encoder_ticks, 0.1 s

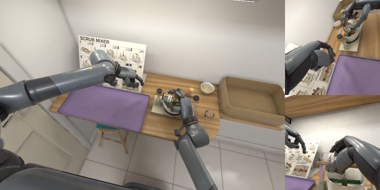R joints -10 10 -29 96 -1 14 40, 548 -37 152, 59 70 -41, 68 -15 71, 38, tips 17 18 124, 26 72 124, 6 73 125, -13 42 57. L joints 34 64 -49 112 65 -48 4, 561 167 170, -2 0 -100, -68 73 1, 0, tips 35 -78 94, 29 -110 120, 6 -41 65, -13 -37 59. Torso joints 803. Base. Head 11 53. Camera 123 15 710, 59 12 -80, 20 -98 0
1934,2163,1721,3136,2041,2203,2498,38,17,18,124,26,72,124,6,73,125,-13,42,57,2440,2771,1488,3324,2787,1498,2093,0,35,-78,94,29,-110,120,6,-41,65,-13,-37,59,803,0,0,2048,2178,2648

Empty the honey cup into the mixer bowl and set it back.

1931,2164,1716,3170,1992,2118,2461,24,18,31,121,25,66,123,6,66,123,-13,41,57,2439,2771,1488,3324,2787,1498,2093,0,36,-78,94,29,-110,120,6,-40,65,-13,-37,59,803,0,0,2048,2177,2647
